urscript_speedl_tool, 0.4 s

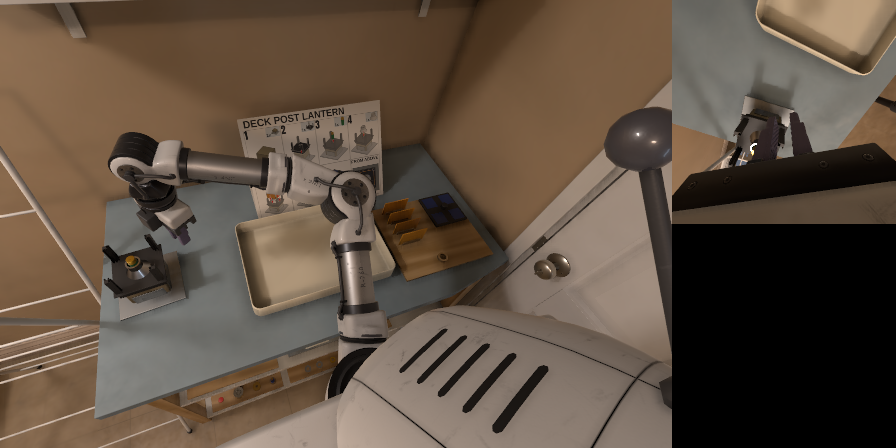R -291 597 392, 0 100 0, 83 0 -56, 18. Base. Camera 789, 7 80 60, 100 -9 0

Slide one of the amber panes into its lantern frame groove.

speedl(in_tool([0.178, 0.159, 0.025, 0.01, -0.01, 0.26]), a=5)
rq_move(214)
set_base([0.000, 0.000, 0.000])
